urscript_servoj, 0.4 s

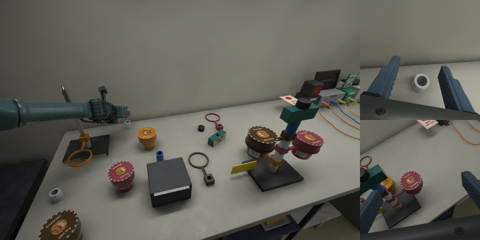R joints 125 85 -95 123 -103 68 37, 474 -351 1202, 82 7 -57, 8 -100 0, 110. L joints 95 56 -120 78 -142 28 78, 672 440 938, 80 16 -57, 21 -98 2, 54. Torso joints 397. Base. Head 14 34. Camera 115 22 1343, 80 20 -57, 25 -97 0
servoj([2.1899, 1.4800, -1.6613, 2.1550, -1.7913, 1.1916, 0.6531]) # right
rq_move(0) # right
servoj([1.6649, 0.9742, -2.1015, 1.3533, -2.4792, 0.4934, 1.3635]) # left
rq_move(130) # left
set_torso([0.397])
set_base([0.000, 0.000, 0.0000])
set_head([0.2488, 0.6019])

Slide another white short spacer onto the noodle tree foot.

servoj([1.6233, 0.9801, -2.0869, 1.3675, -2.5420, 0.4609, 1.3925]) # left
set_base([0.000, 0.000, -0.0001])
